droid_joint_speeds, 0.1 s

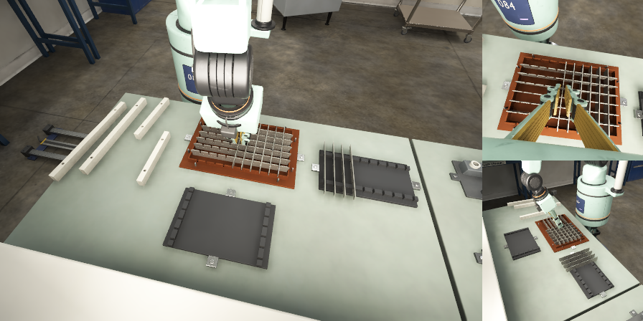R joints -22 42 130 17 33 5, 423 219 52, -43 0 -90, -1 100 0, 13. Torso joints 198. Camera 909 310 581, -60 -10 -79, -20 98 3

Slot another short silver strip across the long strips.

[-0.03, -0.17, -0.01, -0.06, 0.16, 0.10, 0.93, 0.000]
